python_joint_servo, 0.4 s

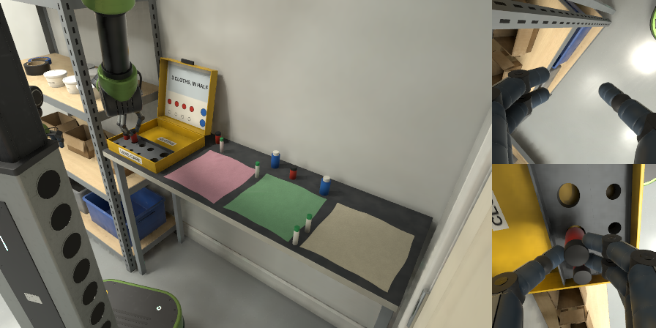R joints -42 16 70 -39 -74 -103, 498 67 84, 0 0 -100, -89 46 0, 16, tips 0 -17 145, 12 17 146, -12 16 146. L joints 9 -36 118 0 -94 1, 269 251 82, 47 8 -88, -87 -15 -48, 50, tips 0 34 145, 12 -32 147, -12 -32 147. Torso joints 779. Base. Camera -578 -662 718, 82 19 -54, 24 -97 2
right.servo_j([-0.735, 0.279, 1.218, -0.679, -1.288, -1.805])
right.gripper.move(0.016)
right.move_thumb(0.000, -0.017, 0.145)
right.move_index(0.012, 0.017, 0.146)
right.move_middle(-0.012, 0.016, 0.146)
left.servo_j([0.151, -0.625, 2.064, 0.003, -1.639, 0.021])
left.gripper.move(0.050)
left.move_thumb(0.000, 0.034, 0.145)
left.move_index(0.012, -0.032, 0.147)
left.move_middle(-0.012, -0.032, 0.147)
torso.move(0.779)
base.move(0.000, 0.000, 0.000)

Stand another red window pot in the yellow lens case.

right.servo_j([-0.738, 0.284, 1.194, -0.683, -1.274, -1.790])
right.gripper.move(0.001)
right.move_thumb(0.000, -0.009, 0.142)
right.move_index(0.012, 0.011, 0.144)
right.move_middle(-0.012, 0.010, 0.144)
left.move_index(0.012, -0.033, 0.147)
left.move_middle(-0.012, -0.033, 0.147)
